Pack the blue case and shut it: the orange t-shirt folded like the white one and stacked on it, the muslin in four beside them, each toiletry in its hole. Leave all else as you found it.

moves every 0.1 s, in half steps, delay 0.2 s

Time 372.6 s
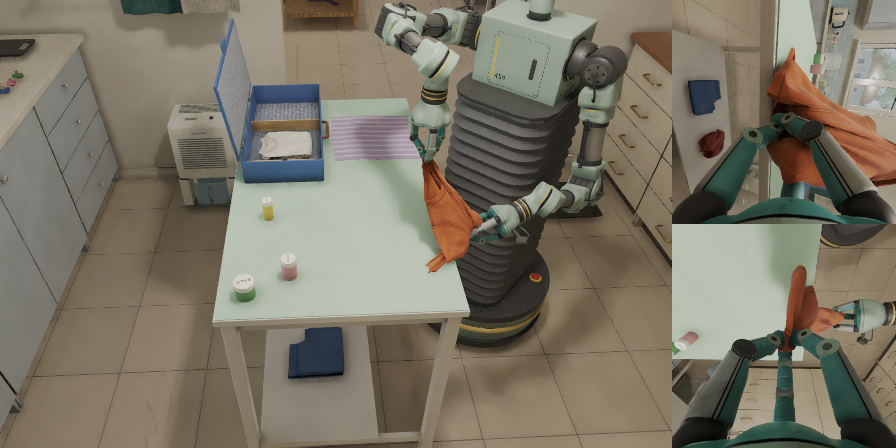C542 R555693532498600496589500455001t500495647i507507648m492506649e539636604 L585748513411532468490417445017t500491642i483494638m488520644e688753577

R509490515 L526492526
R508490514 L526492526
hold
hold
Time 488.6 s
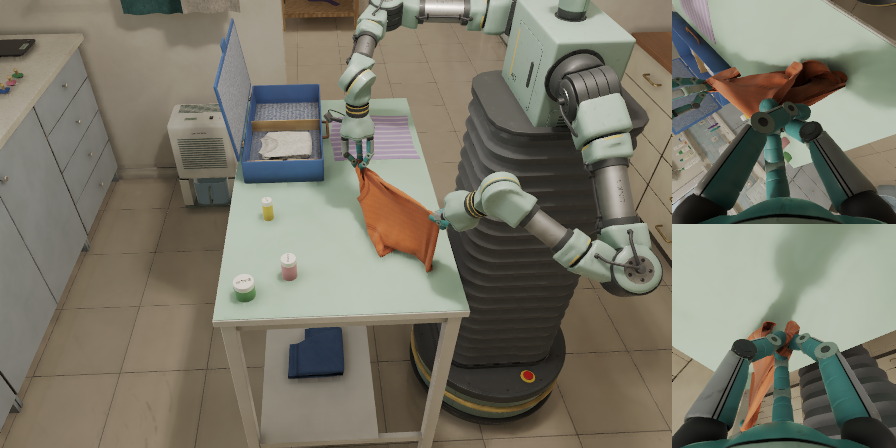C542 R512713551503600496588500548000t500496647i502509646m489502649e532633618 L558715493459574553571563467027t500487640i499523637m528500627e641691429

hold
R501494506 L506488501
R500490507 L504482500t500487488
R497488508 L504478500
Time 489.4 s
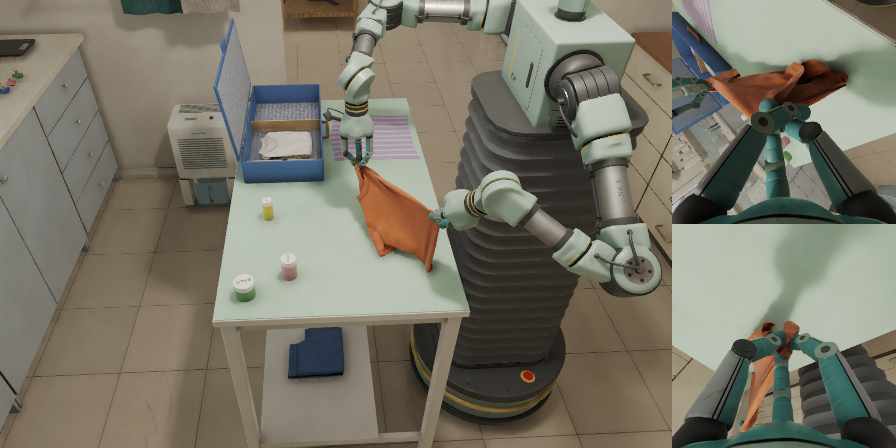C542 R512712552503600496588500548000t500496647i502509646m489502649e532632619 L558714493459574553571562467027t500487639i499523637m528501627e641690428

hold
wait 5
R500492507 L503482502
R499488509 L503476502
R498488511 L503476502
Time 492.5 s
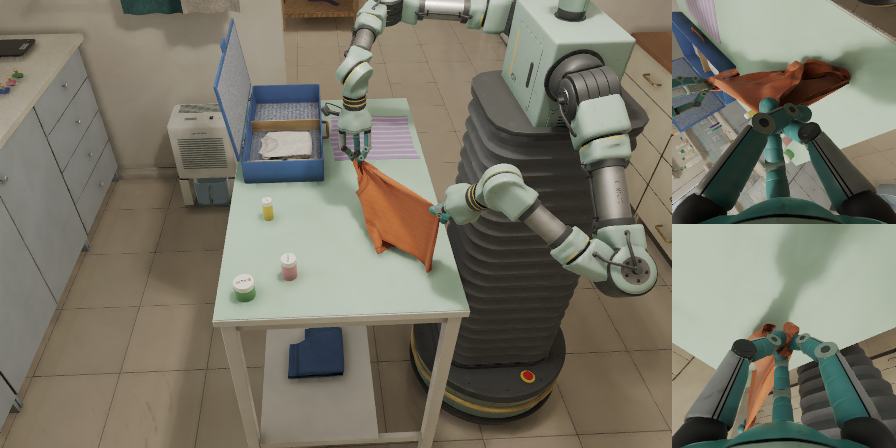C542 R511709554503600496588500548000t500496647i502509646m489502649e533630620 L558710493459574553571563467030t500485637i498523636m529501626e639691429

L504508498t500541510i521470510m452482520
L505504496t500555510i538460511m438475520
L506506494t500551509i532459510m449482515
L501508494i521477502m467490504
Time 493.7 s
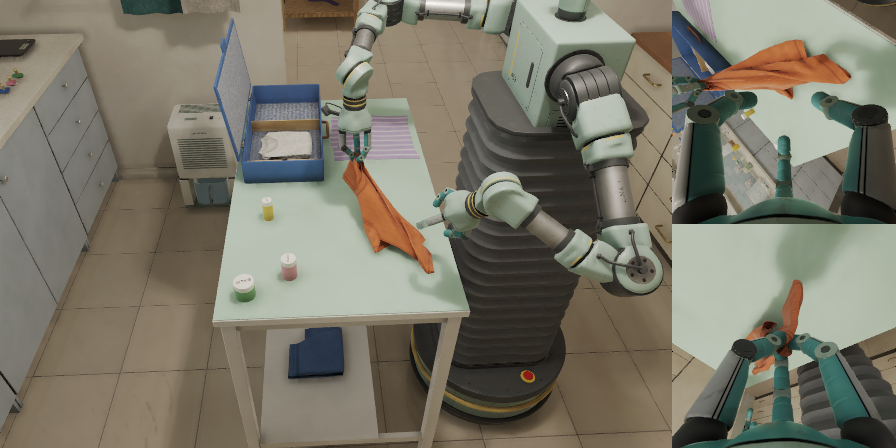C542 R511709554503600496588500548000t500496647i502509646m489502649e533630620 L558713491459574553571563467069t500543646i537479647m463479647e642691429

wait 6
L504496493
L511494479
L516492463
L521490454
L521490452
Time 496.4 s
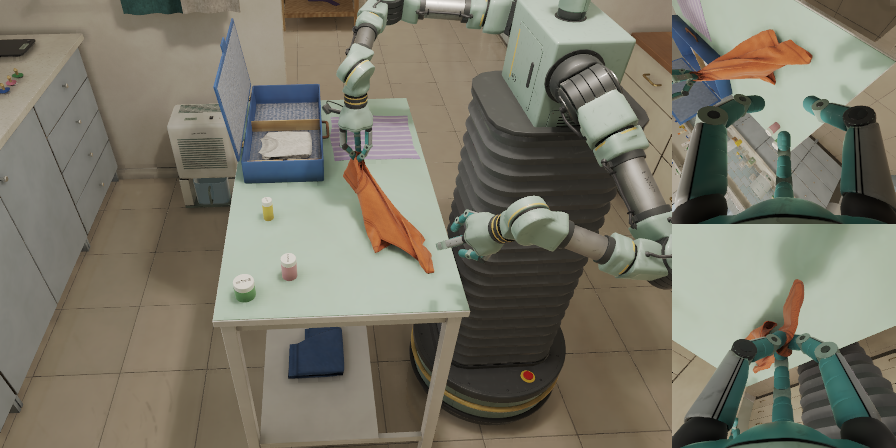C542 R511707553502600496588500548000t500496647i502509646m489502649e533629620 L565711470458573553566565463048t500532647i528484647m472484647e658682427

R514474490499500502500 L496498495492518521500i493504500m508504500
R515472488 L497498493492520521500t500492497i489506495m511506495
R516470486498500503500 L497500493491520522500t500497500i497502500m503501500
R516468486496500502500 L495500492491522522500t500493497i491505496m509505496
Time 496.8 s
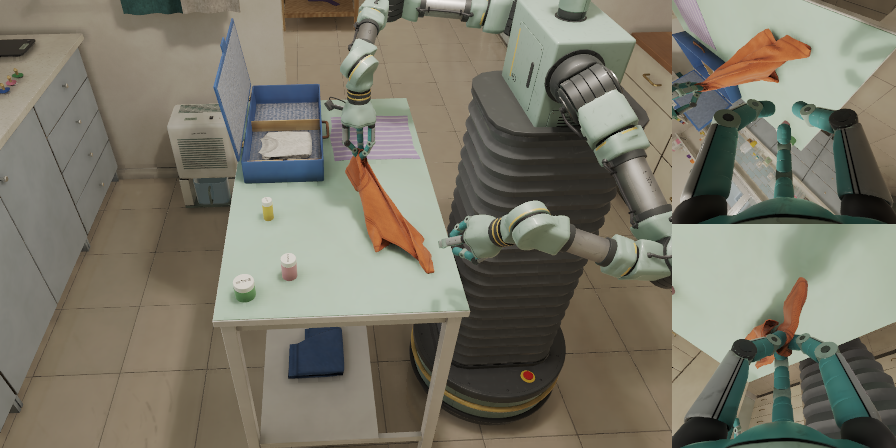C542 R513704551501600494588502548000t500496647i502509646m489502649e533627620 L564711469456571555555570454023t500519646i517490647m483490647e659682427

R517466485 L495500492491522525500t500484492i481511488m519511488
R517466485 L495500492491524525500t500499500i498502499m502502499
R518466483497500501500 L494500494490526527500t500495498i492505496m507504496
R518464483496500502500 L493500493488526528500t500507504i508495505m493495505
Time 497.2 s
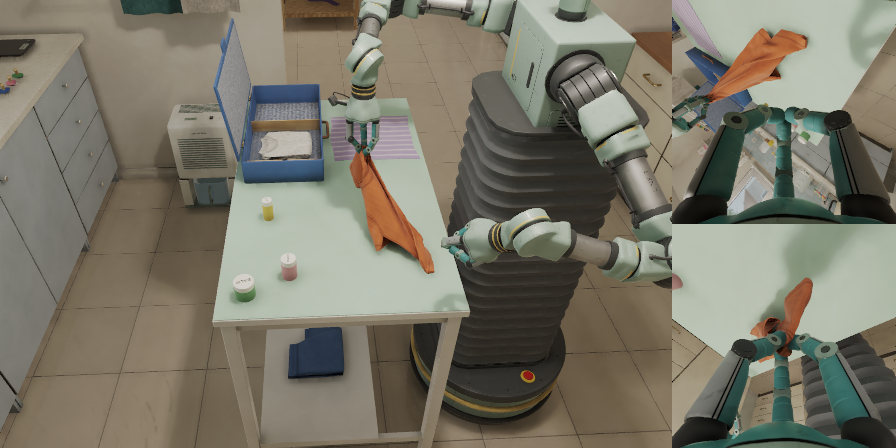C542 R515699548500600493588504548000t500496647i502509646m489502649e533625619 L563711467454568557539574445000t500508642i506497641m494497641e660682428

R519464481 L493500493488526528500
R520464479496498502500 L494502491488528528500
R522464480496500502500 L493502493488528530500
R522462480496500502500 L493502493488530530500
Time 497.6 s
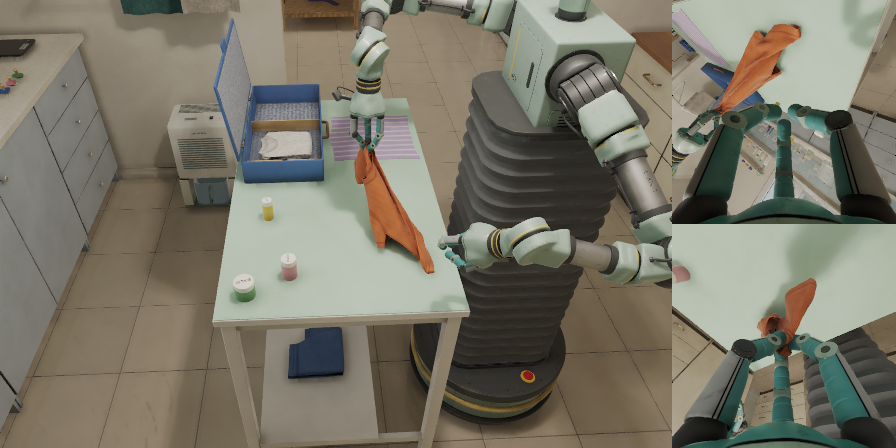C542 R518694545499600491588505548000t500496647i502509646m489502649e533622618 L562712466452564560519574436012t500515646i512493646m488493646e660682428

R523462479496500502500 L493502493487530532500
R524462477496500502500 L493502493487530532500
R522462476496500502500 L490502494487530532500
R525462475495500504500 L490502494487532532500
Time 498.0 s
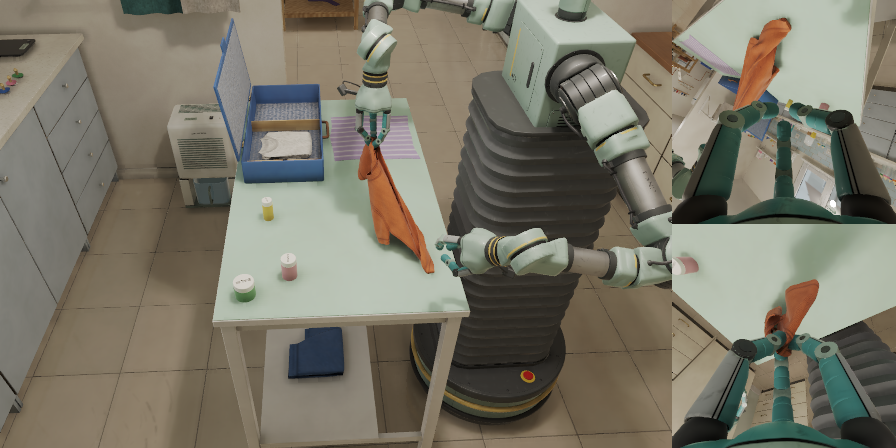C542 R521688541498599489588507548000t500496647i502509646m489502649e534618616 L560712464452560564495571430015t500516647i514492647m487492646e659682427

R525462475 L490502494486532534500
R526464474496500502500 L489502495486532534500
R526464474496500502500 L490504496488532535500
R526464474495500504500 L488504497486534534500
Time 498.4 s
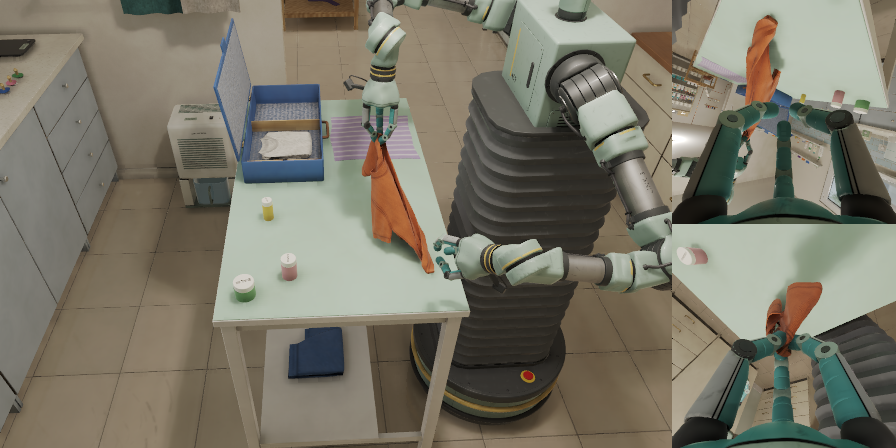C542 R524682536496599487587510547000t500496647i502509646m489502649e534615614 L558713463453556568469562428015t500516647i514492647m487492646e657682427

R526464474 L489504498488534535500
R526466474496500502500 L489504498485534535500
R527466472496500502500 L488504500487532536500
R530468471495498504500 L488504500486530538500
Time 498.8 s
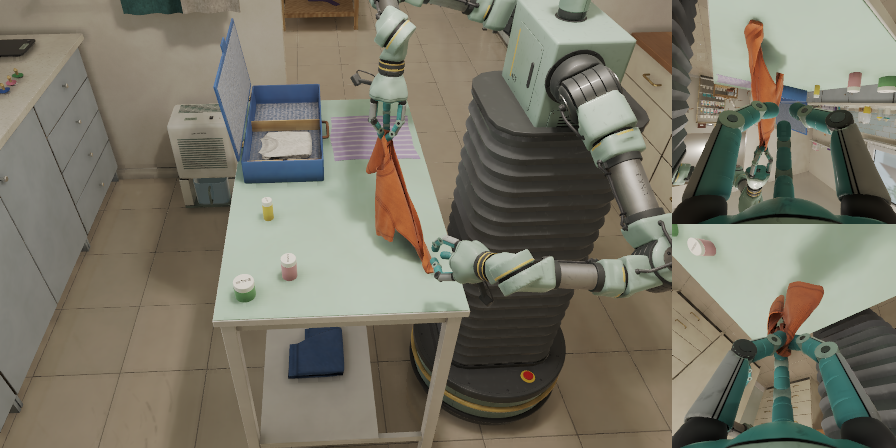C542 R528677531494599485587512547000t500496647i502509646m489502649e535612611 L556714463456552573445549432015t500516647i514492647m487492646e653682426

R530468471495500504500 L488504500489526540500
R530470471495500504500 L488504500490524543500
R530470471 L489506503491522544500
R530472471495500504500 L487506501491522544500
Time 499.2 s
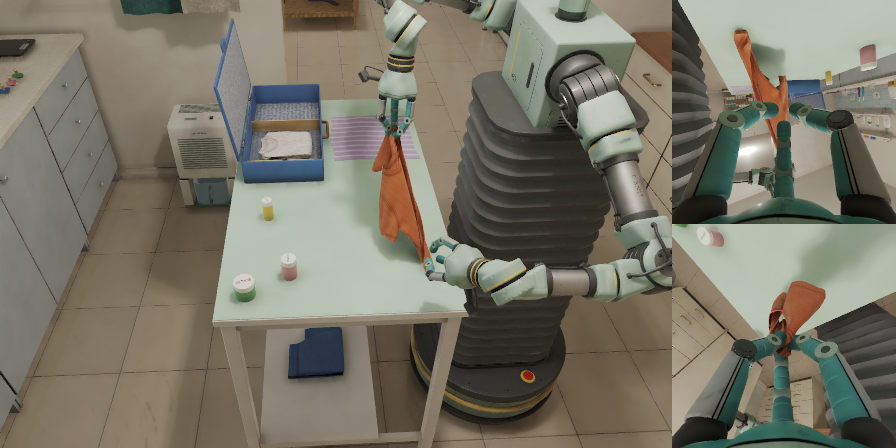C542 R532672526493598483587515547000t500496647i502509646m489502649e535609607 L554715462458548577426531440015t500516647i514492647m487492646e649683425

R530472471495500504500 L487506501491522544500
R530472471493498503500 L487506501491522544500
R528472470493500503500 L487508501491520544500
R528474470493500503500 L486508503491520544500
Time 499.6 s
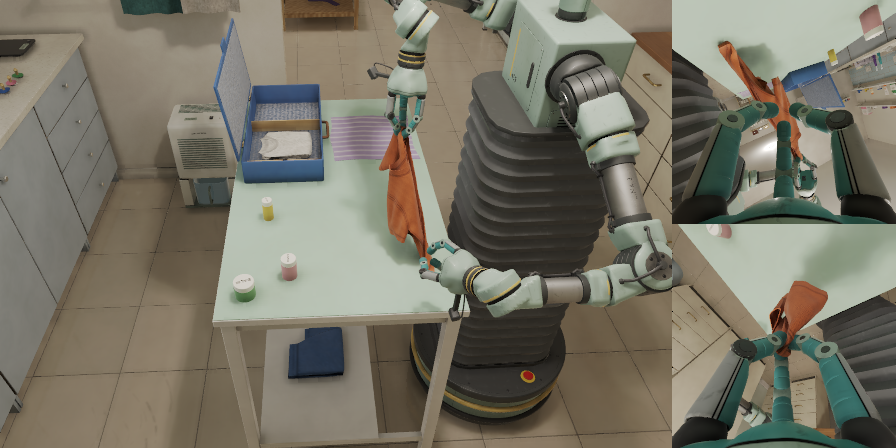C542 R536668521491598481587518547000t500496647i502509646m489502649e536607603 L551717462457541580414508450015t500516647i514492647m487492646e647687427

R531474470495500504500e505496465 L488510504491520541500
R531474470495500504500e506494468 L488508504491520541500
R530476471495500504500 L489508503492520540500
R530476471495500504500 L487508501492520540500
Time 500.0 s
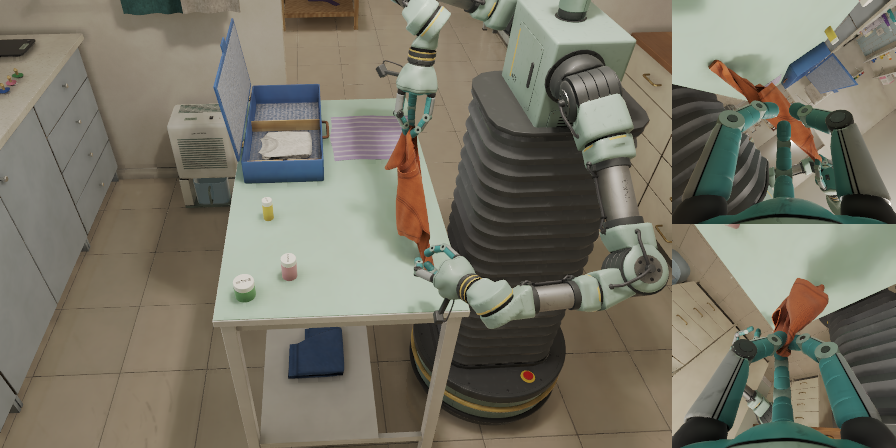C542 R541664515489597478586520546000t500496647i502509646m489502649e537605599 L549718462457534584410485460015t500516647i514492647m487492646e643690429

R529478473495500504500 L486508503492520540500
R530478471495500504500 L486508503492518540500
R529480473493500503500 L488508504493518538500
R529480473 L490508505494518536500
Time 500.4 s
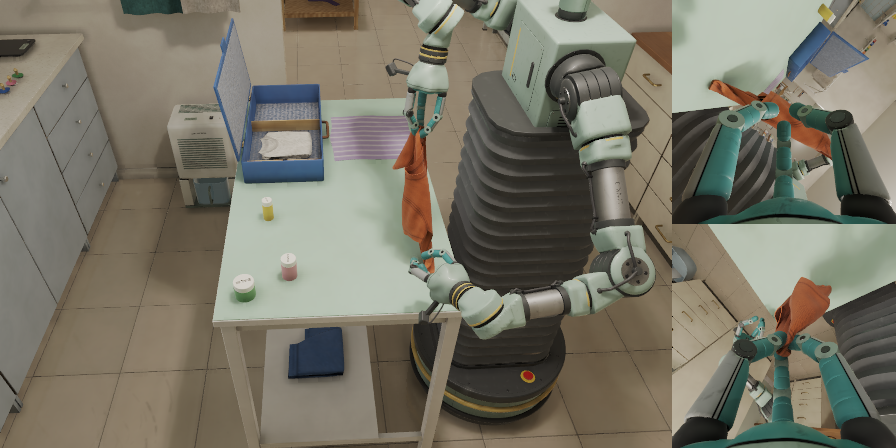C542 R545662510487596476586523546000t500496647i502509646m489502649e539603594 L547720462460529587412463472015t500516647i514492647m487492646e639692430

R528480475496500502500 L490506505492516535500
R528480475496500502500 L489506507493516534500
R526482476495500504500 L490506505494516532500
R526482476 L488508504494516532500
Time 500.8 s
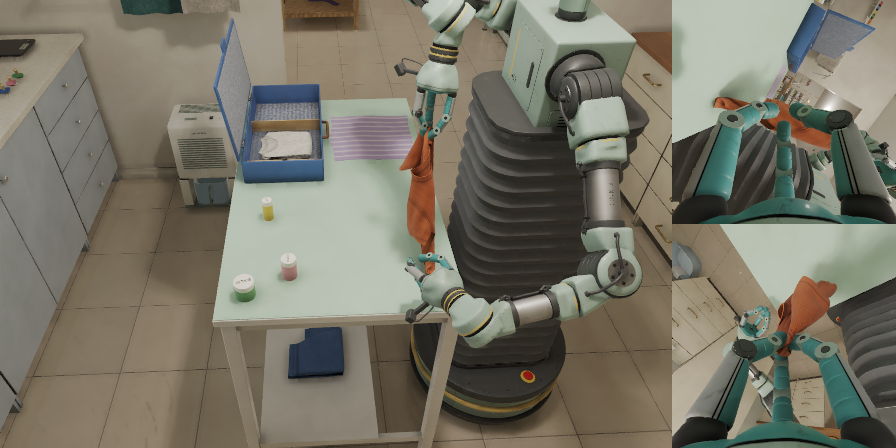C542 R549659505485595474586525545000t500496647i502509646m489502649e540602590 L545722463463524590419444482015t500516647i514492647m487492646e633694431

R525484478495498504500 L490506505494514529500
R524484477 L490506505494514529500
R523484479496500502500 L491506506493512526500
R522484480496500502500 L491506506494512525500
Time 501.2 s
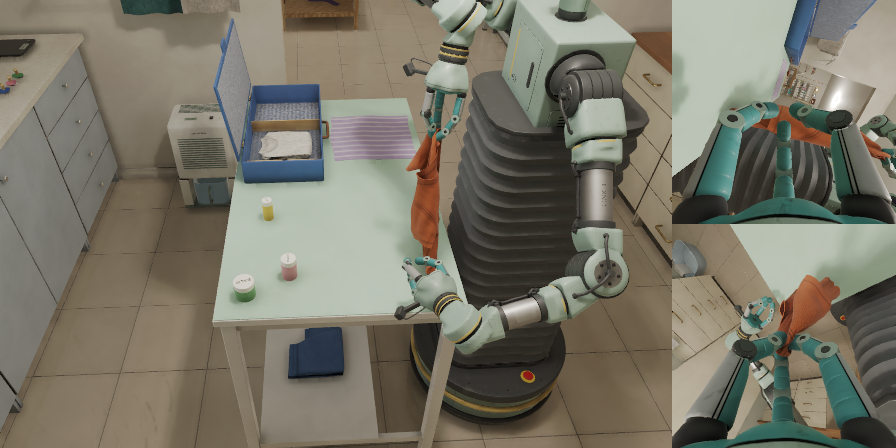C542 R553657501484595472585528545000t500496647i502509646m489502649e542600585 L542723463467520592429431490015t500516647i514492647m487492646e628695431

R521486482 L493504507494512525500
R519486484496500502500 L493504507495512523500
R519488484496500502500 L493502507496510521500
R518488486 L494502506497510520500
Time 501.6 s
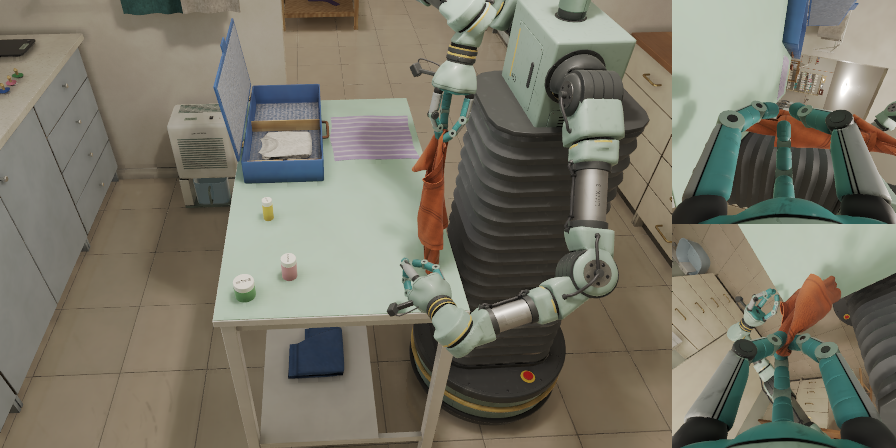C542 R556656497483594470585530544000t500496647i502509646m489502649e543599582 L541725464471519594439421497015t500516647i514492647m487492646e623695432

R514490492497500501500 L497500505
R511490497 L500498504497504508500
L502498504
hold
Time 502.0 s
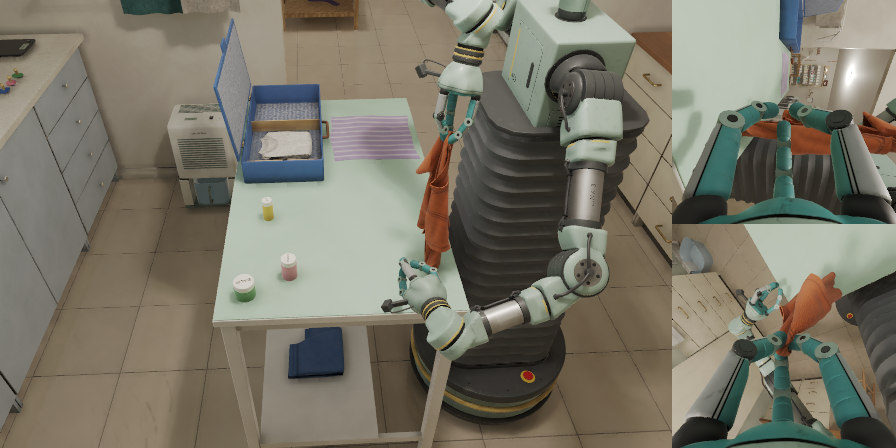C542 R558655494482593469584531544000t500496647i502509646m489502649e545598579 L540726464474517595447415501015t500516647i514492647m487492646e619695432

hold
L503496502
hold
hold
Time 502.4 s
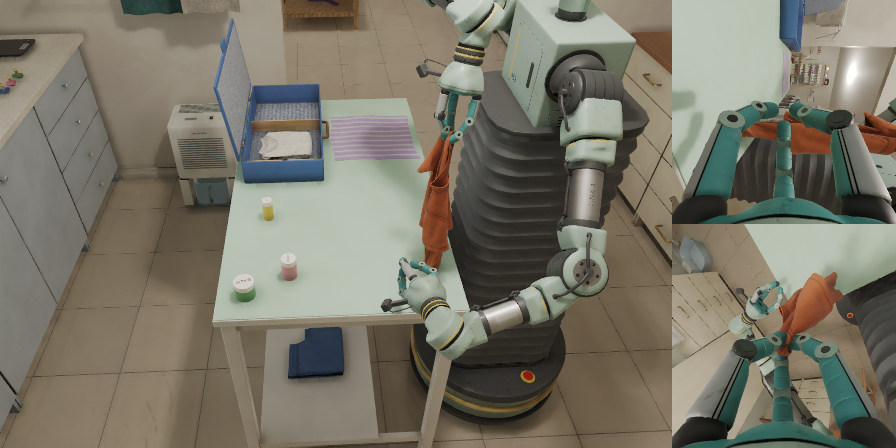C542 R558655494482593469584531544000t500496647i502509646m489502649e545598579 L540726465474518595448415502015t500516647i514492647m487492646e619695432

L503496502
hold
hold
hold
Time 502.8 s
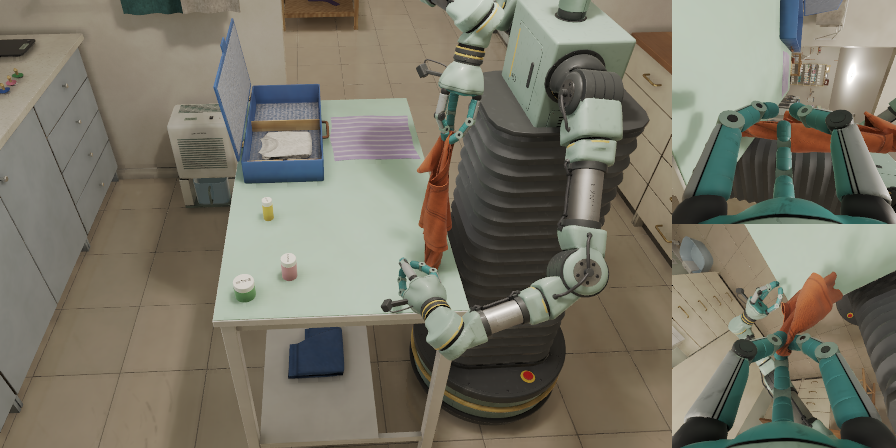C542 R558655494482593469584531544000t500496647i502509646m489502649e545598579 L540726464474518595448415502015t500516647i514492647m487492646e619695432

hold
hold
hold
hold
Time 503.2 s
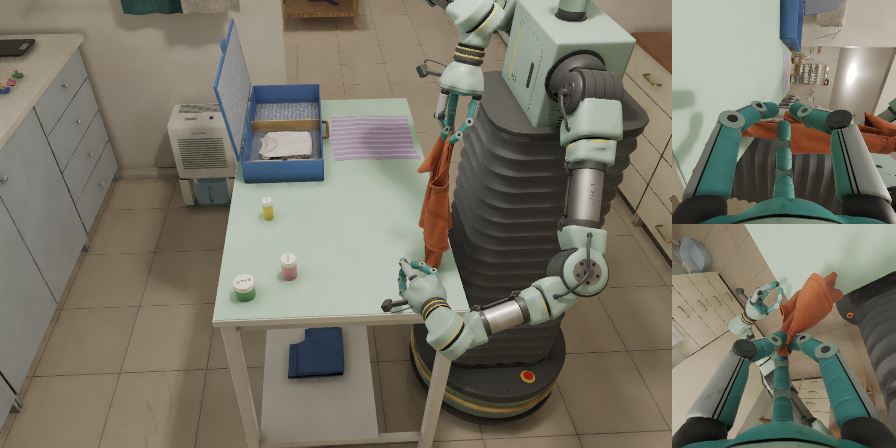C542 R558655494482593469584531544000t500496647i502509646m489502649e545598579 L540726464474518595448415502015t500516647i514492647m487492646e619695432

hold
hold
hold
hold
hold
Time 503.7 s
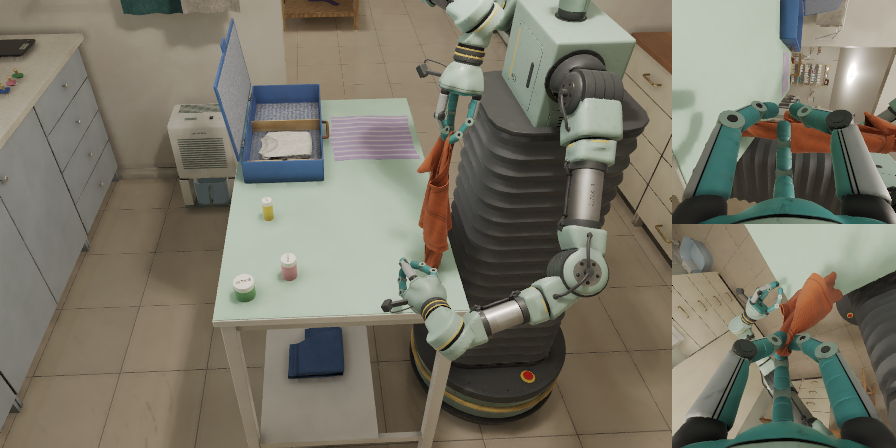C542 R558655494482593469584531544000t500496647i502509646m489502649e545598579 L540726464474518595448415502015t500516647i514492647m487492646e619695432

L497496512
L491496525502502501500
L485496535502504501500
L482498543504506500500
L480498547
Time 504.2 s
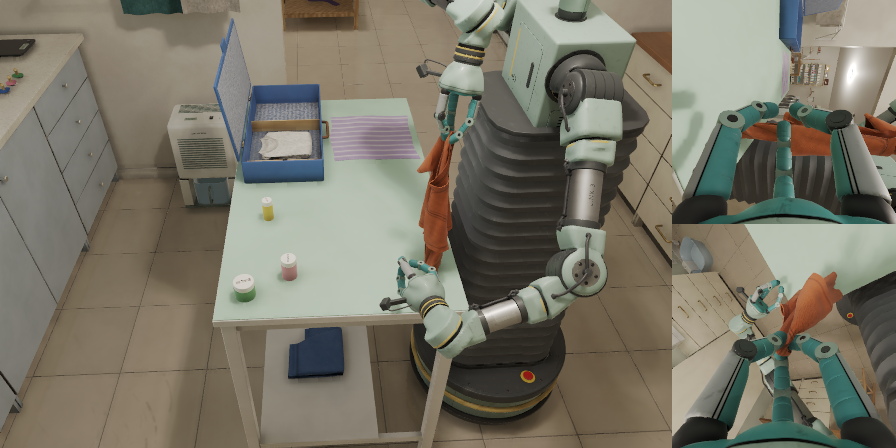C542 R558655494482593469584531544000t500496647i502509646m489502649e545598579 L539726466475517595448415502015t500516647i514492647m487492646e618695433

L481498549504506500500e470520526
L482498552503506502500e470520529
L481498557503508502500
L484498560503508502500
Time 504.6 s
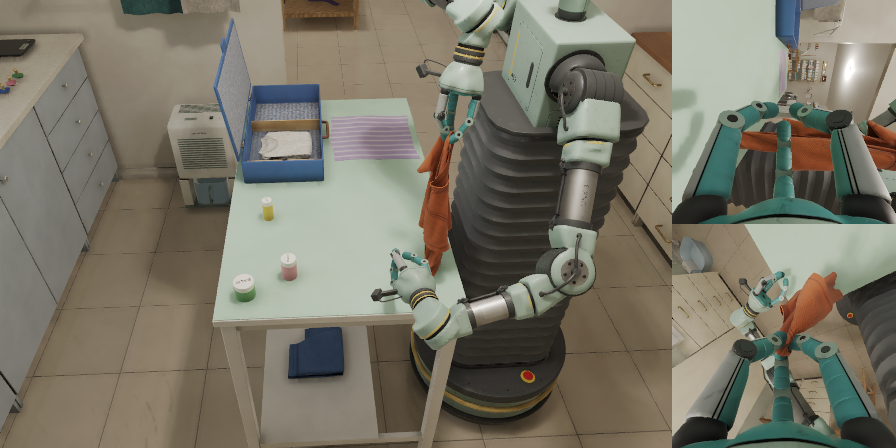C542 R558655494482593469584531544000t500496647i502510646m489502649e545598579 L535726473478515596448415501015t500516647i514492647m487492646e615698436

L484498563504508500500
L487500567504508500500
L487500570504508500500
L489498571503508502500
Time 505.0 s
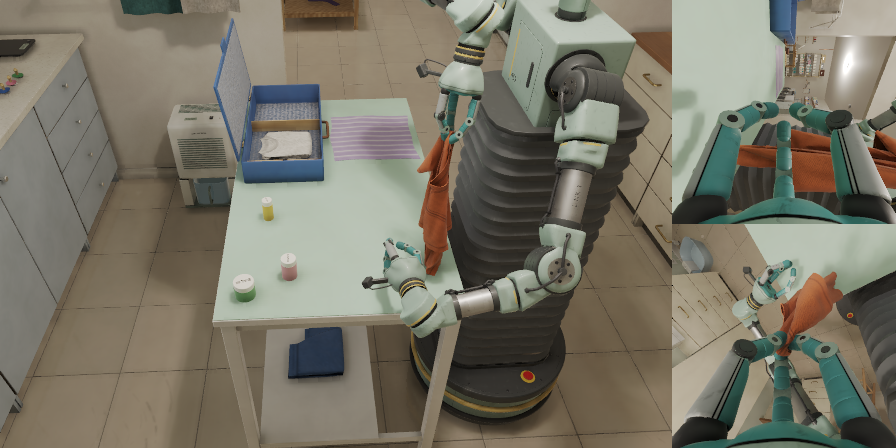C542 R558655494482593469584531544000t500496647i502510646m489502649e545598578 L532726483482513598448414502015t500516647i514492647m487492646e610701440

L491498572504508500500
L492498573506510501500
L493500576506510501500
L496500578506510501500
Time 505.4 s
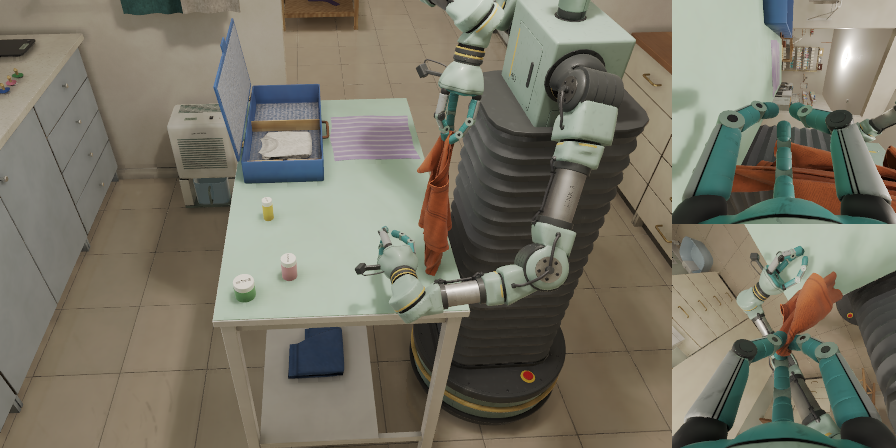C542 R558655494482593469584531544000t500496647i502510646m489502649e545598578 L530727494487510599449414502015t500516647i514492647m487492646e607704445

L499500582504510500500e474520542
L504498585504512500500e477522545
L509496588504514500500
L514496591504514500500
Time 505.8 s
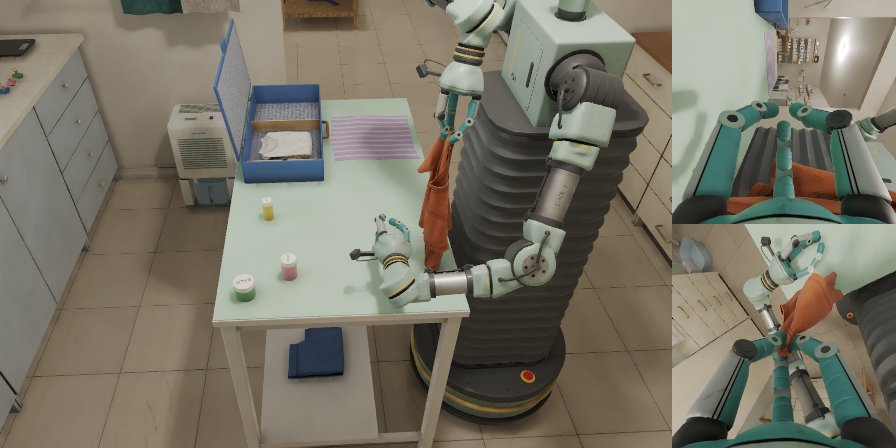C542 R558655494482593469584531544000t500496647i502510646m489502649e545598578 L529727506493506600449414502015t500516647i514492647m487492646e603707451

L518498592504514500500
L522498589503512499500
L526498582503512499500
L529498575504512500500
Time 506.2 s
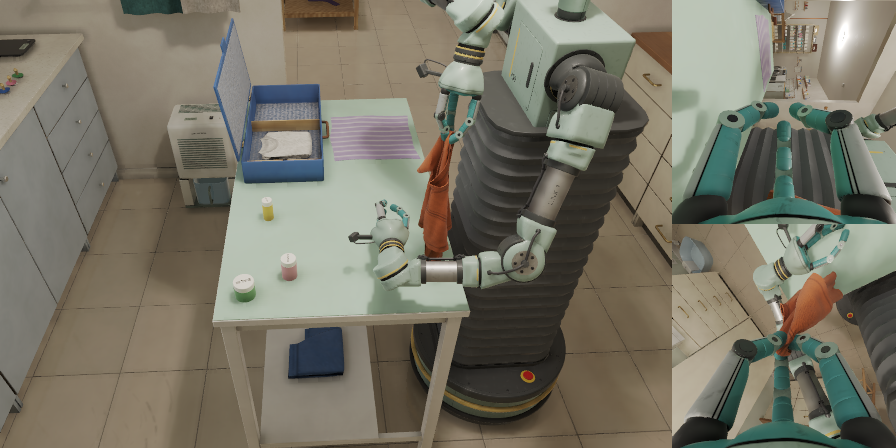C542 R558655494482593469584531544000t500496647i502510646m489502649e545598578 L532727521500504600450414503015t500516647i514492647m487492646e601711458

L531498564504512500500
L532498555503512502500
L534498544502510501500
L537500535502508501500
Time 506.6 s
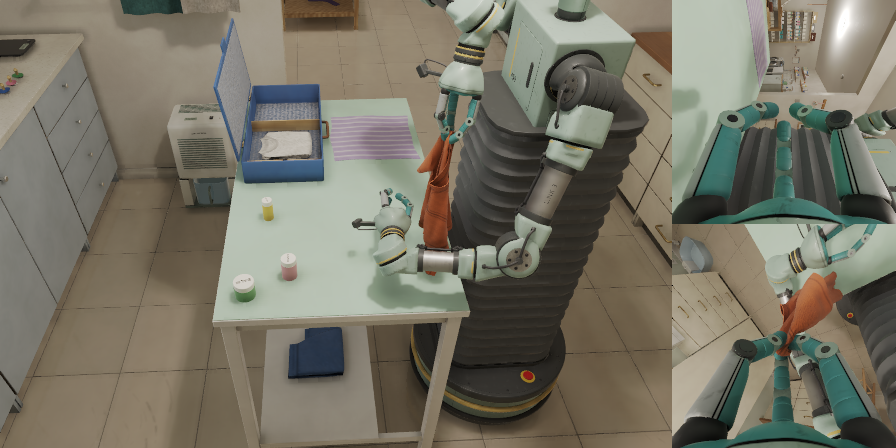C542 R558655494482593469584531544000t500496647i502510646m489502649e545598578 L536727532507501600450414505015t500516647i514492647m487492646e601713464

L541500528e522514514
L546502521
L548502518
L550504515
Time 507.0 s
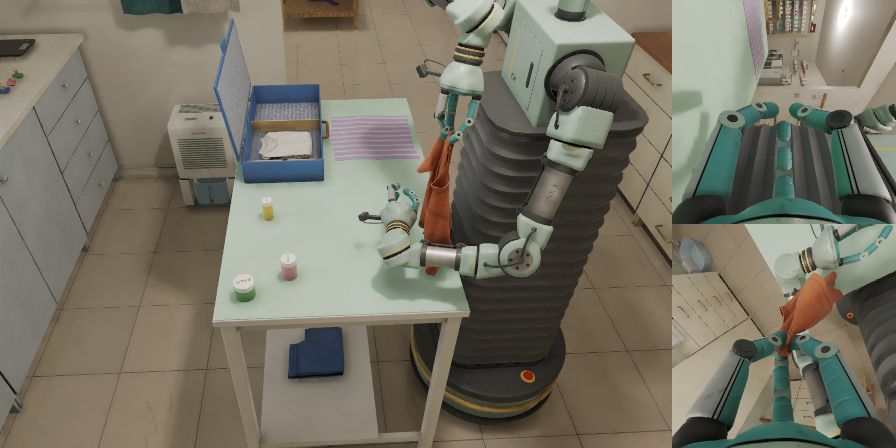C542 R558655494482593469584531544000t500496647i502510646m489502649e545598578 L542728538511501599450413506015t500516647i514492647m487492646e603715466

L551506513
L549504509
L544504509
L530502505
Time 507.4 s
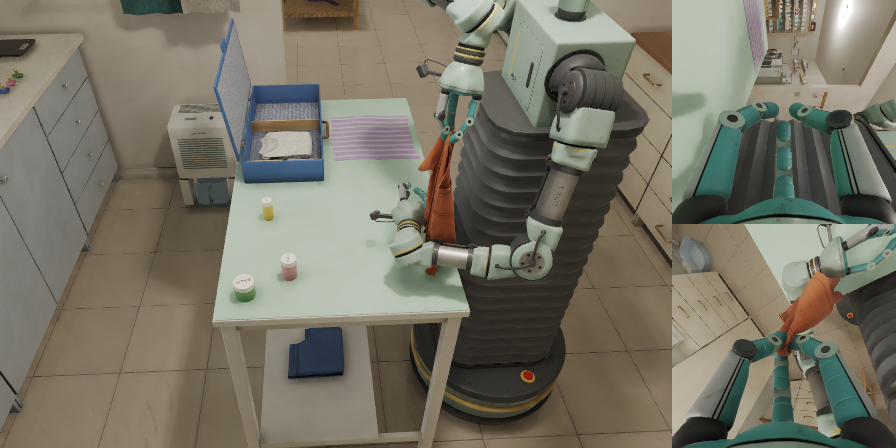C542 R558655494482593469584531544000t500496647i502510646m489502649e545598578 L550729540511501599450413506015t500516647i514492647m487492646e610717466

L517500503
L508498503
hold
hold
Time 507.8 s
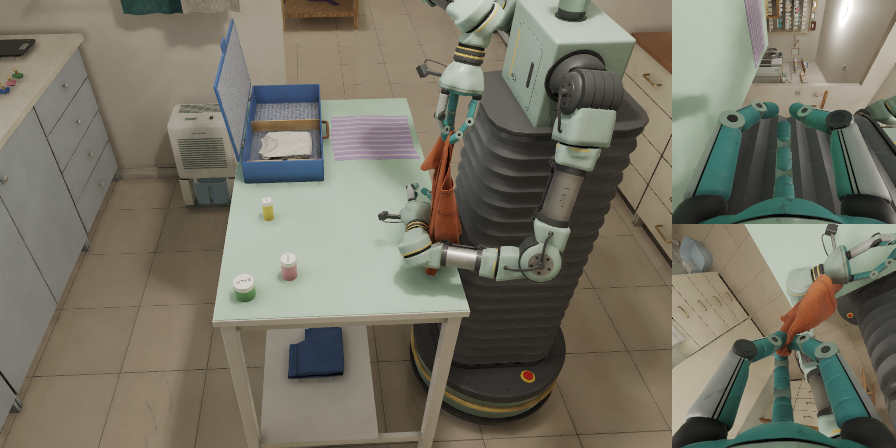C542 R558655494482593469584531544000t500496647i502510646m489502649e545598578 L554730540511500599450413506015t500516647i514492647m487492646e615718465

hold
hold
hold
hold
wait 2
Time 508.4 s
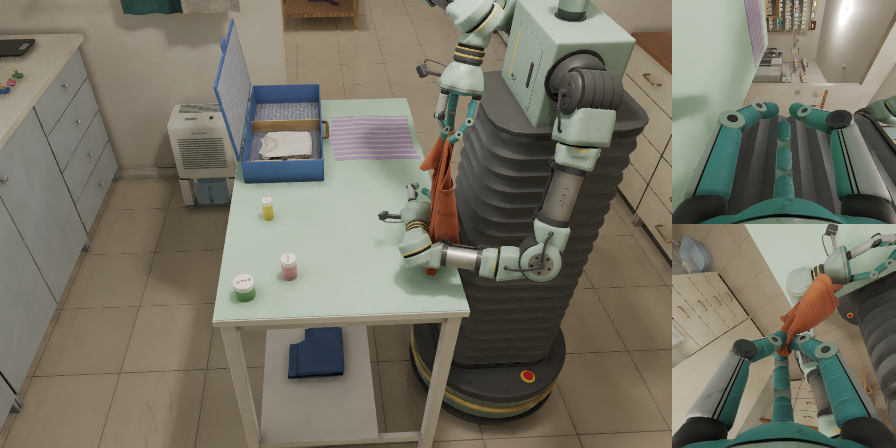C542 R558655494482593469584531544000t500496647i502510646m489502649e545598578 L554730540512500599450413506015t500516647i514492647m487492646e615718465

hold
R481496504 L511500497
R462500504 L520502494
R448506508 L530506490
R446510511 L533506492
R449514513 L535508493
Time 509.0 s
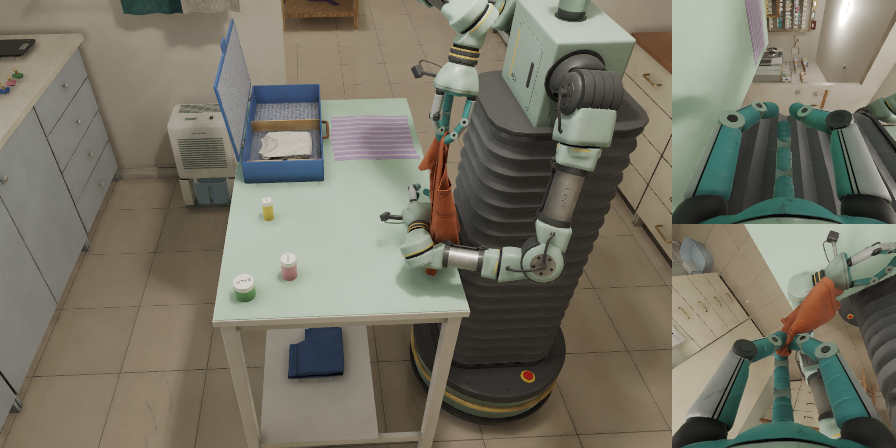C542 R554655494482593469584531544000t500496647i502510646m489502649e544599579 L556730540512501599450413506015t500516647i514492647m487492646e616718465

R451518514 L535506496
R455526515 L535506496
R457532513 L537506497
R459538512 L536506494e533502500
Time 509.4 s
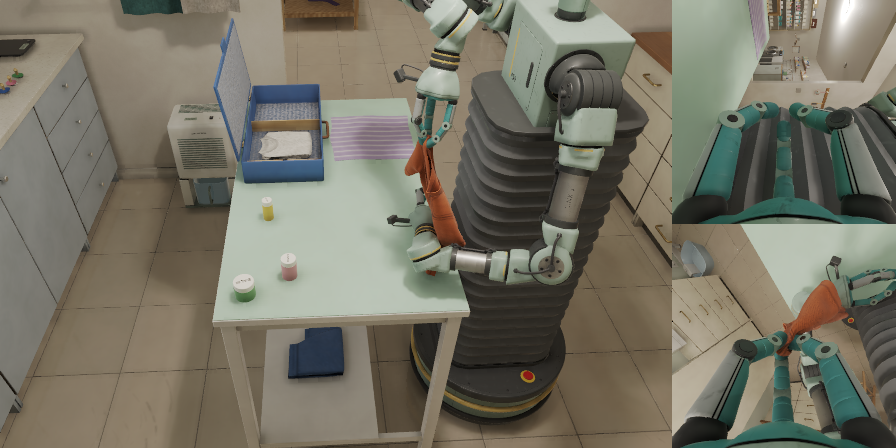C542 R546659496482593469584530544000t500497647i502510646m489502649e542602582 L561732538512501599451413507015t500516647i514492647m487492646e620718463

R462544512 L536508494
R465552511 L536506494
R468558510 L538506496
R470564510499500502500 L538506496
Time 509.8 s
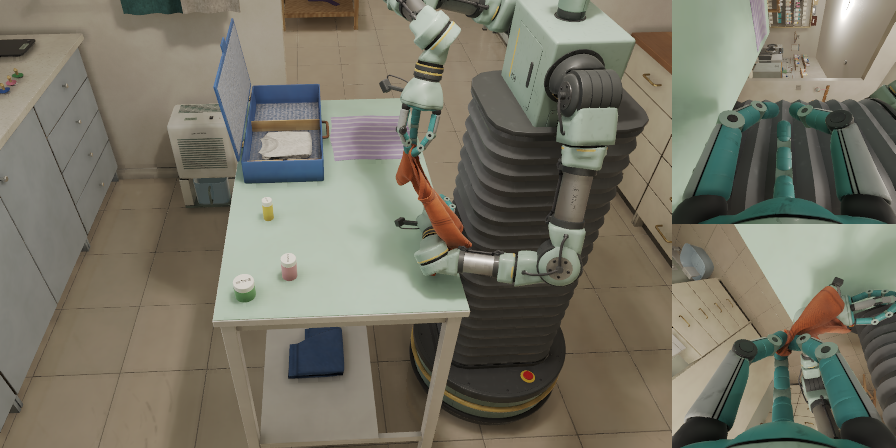C542 R538666497482593469585530544000t500497647i502510646m489502649e539607585 L566733537514500599451413507015t500516647i514492647m487492646e625718462

R473568509 L538506496
R480574509 L538506496
R484576507 L539506494
R491580506 L539506494
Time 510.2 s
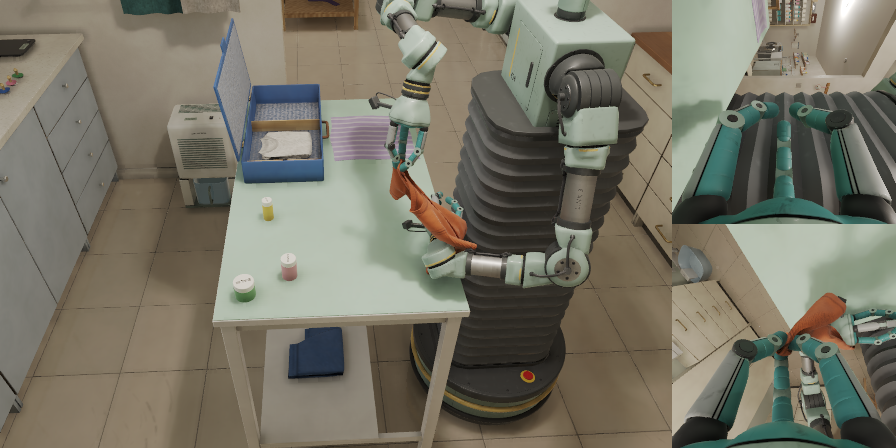C542 R533677498482593469584531544000t500497647i501510646m489502649e537615586 L571734536514500599451413507015t500516647i514492647m487492646e629717461

R498580503 L539506494
R506582501 L539506494
R511578502 L538506496498492499500
R511556502 L530504497
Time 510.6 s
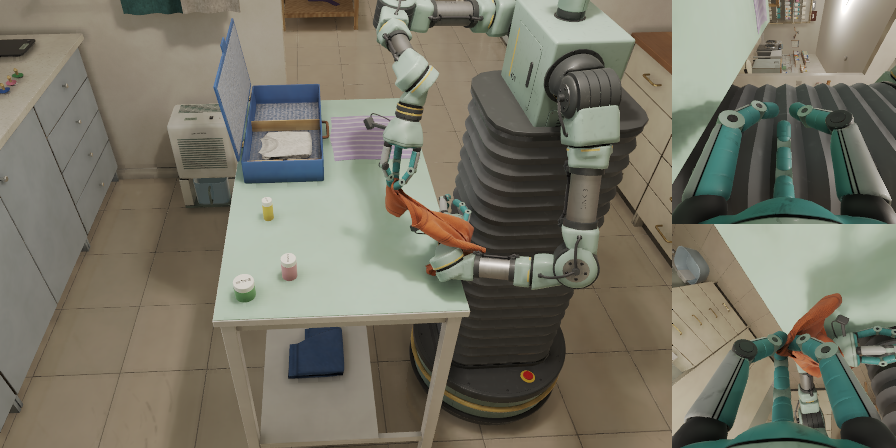C542 R531691498482593469584531544000t500497647i501510646m489502649e535624586 L577736535515500599451413507015t500516647i514492647m487492646e633716459

hold
hold
hold
hold
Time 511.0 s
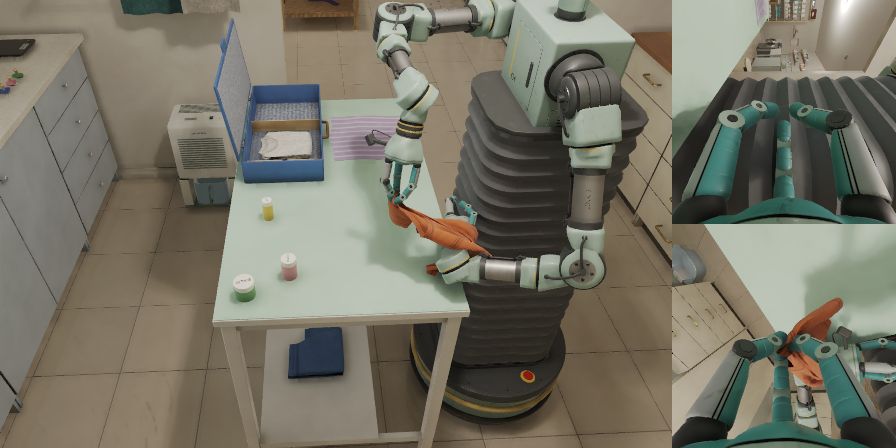C542 R532700498482593469584531544000t500497647i501510646m489502649e535631585 L580736534516499599451413507015t500516647i514492647m487492646e636716458

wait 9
R502492504e500506500 Le525510506
Re499508502 L506498501e526518504
Re501510503 L506498501e528528501
Re501512503 Le527532498
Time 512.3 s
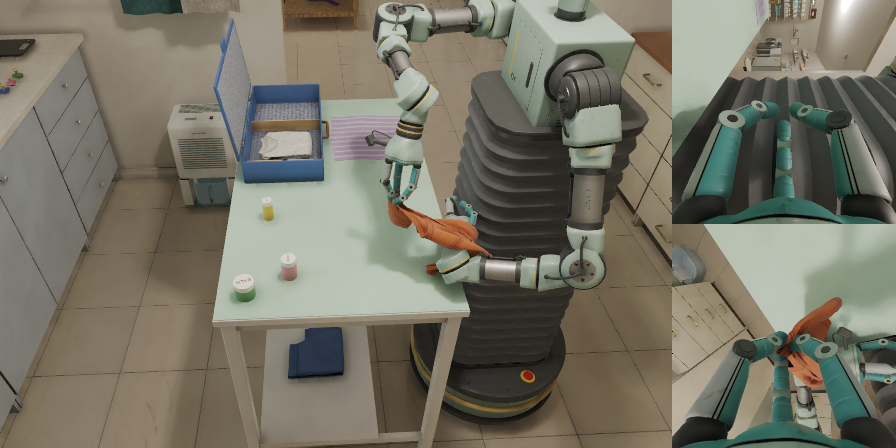C542 R533700498482593468584531544000t500497647i501510646m489502649e535631585 L580736534516499599451413507015t500516647i514492647m487492646e636716458

Re502512501 Le528538496
Re503514502 Le528542496
Re503516502 L504496500e526546495
Re503518502 Le526548495
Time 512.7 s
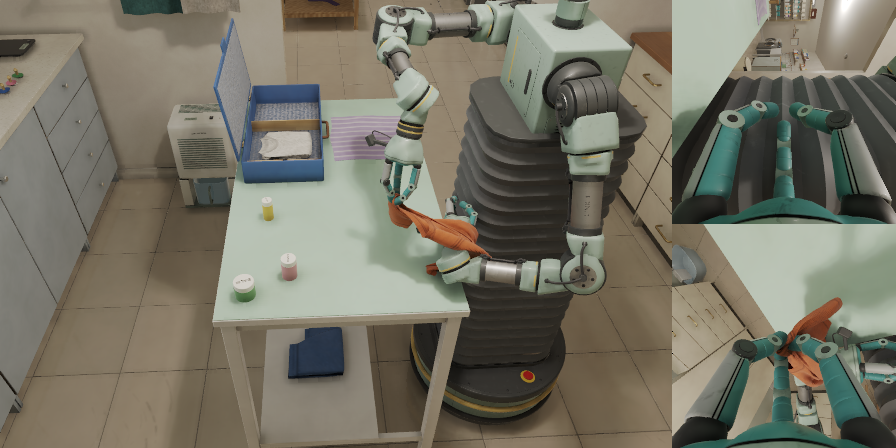C542 R533701498482593468584531544000t500497647i501510646m489502649e535633586 L580736534516499599451413507015t500516647i514492647m487492646e637720457

Re505518503 Le524550496
Re505518503 Le524552496
Re506518501 Le523554498
Re506520501 Le520554498
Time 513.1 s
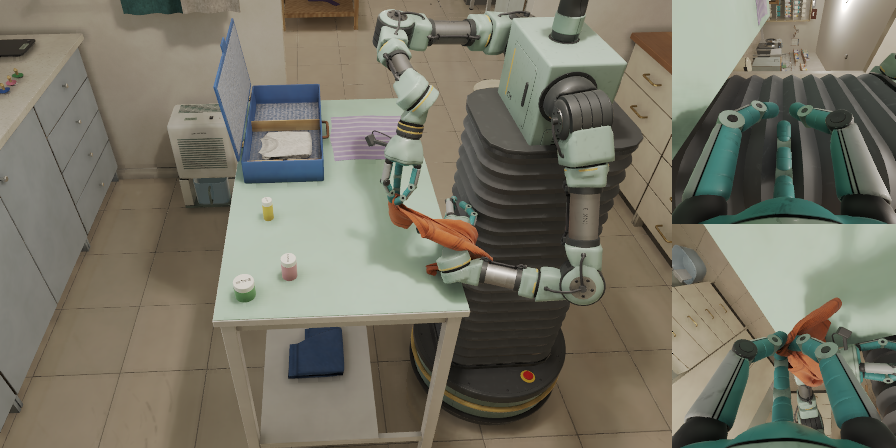C542 R533701498482593468584531544000t500497647i501510646m489502649e535636586 L580737534516499599451413507015t500516647i514492647m487492646e638728456

Re506518501 L506496501e520550498
Re506518501 Le517544499
Re506514501 Le517538499
R503494502e504512500 Le516532501
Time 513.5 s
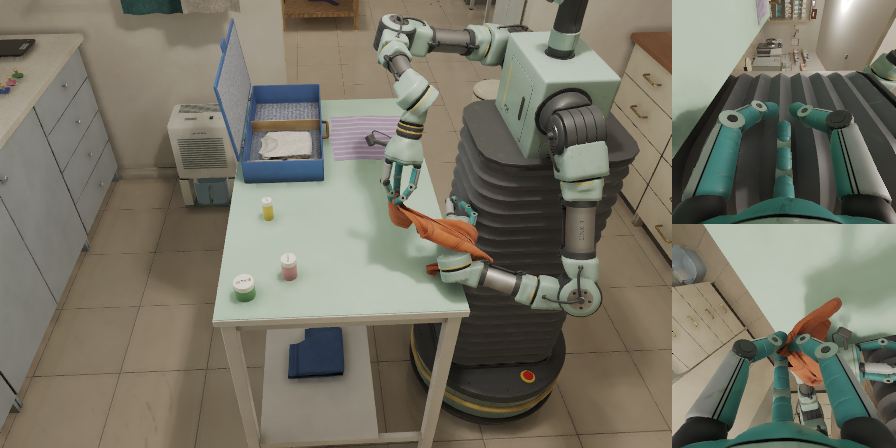C542 R533701498482593469584531544000t500497647i501510646m489502649e536639587 L580737534516500599451413507015t500516647i514492647m487492646e638737455

Re504512498
L504498500
hold
hold
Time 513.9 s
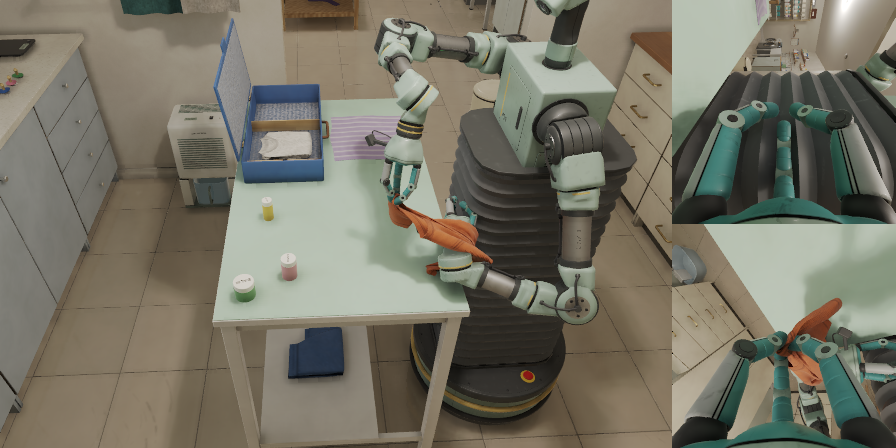C542 R532700498482593468584531544000t500497647i501510646m489502649e537641587 L580736534516499599451413507015t500516647i514492647m487492646e638743454

R502496504
hold
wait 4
R500496504 L504498500 B499500501
R495494504500502500500 L500498500 B498499503
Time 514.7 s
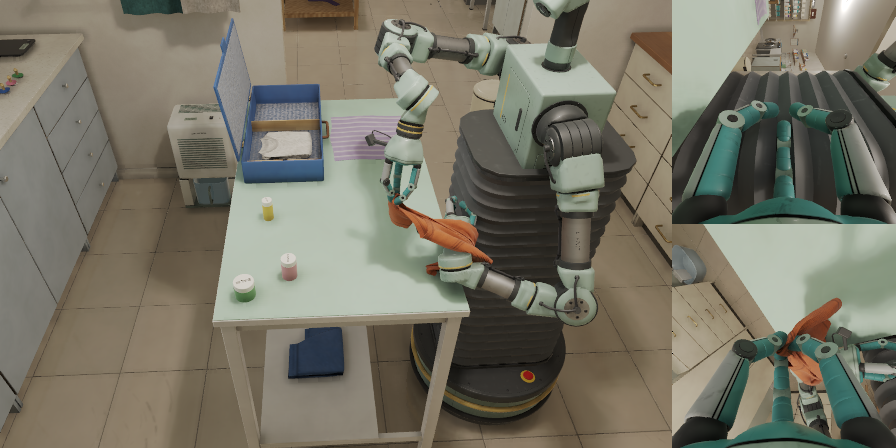C542 R532700498482593469584531544000t500497647i501510646m489502649e537642587 L580736534516499599451413507015t500516647i514492647m487492646e638743454

R490494505 L496498500497492501500 B496497505
R484494507499504502500 L490498501497494501500 B494496507
R479494511499506502500 L486498500496496500500 B493496509
R475494510499506502500 L482498498 B492495511
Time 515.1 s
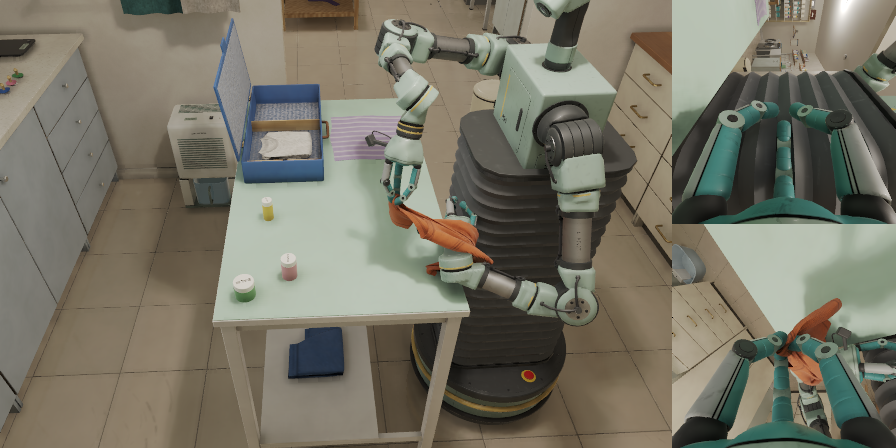C542 R533701498482593469584531544000t500497647i501510646m489502649e538642587 L580736534516499599451413507015t500516647i514492647m487492646e638743455

R468496510500506500500 L477500495497496498500 B490494513
R462496512500506500500 L473500497498496499500 B489494514
R458496514500508500500 L472498499498498499500 B488493515
R455494512499510502500 L468498499497498501500 B488492516
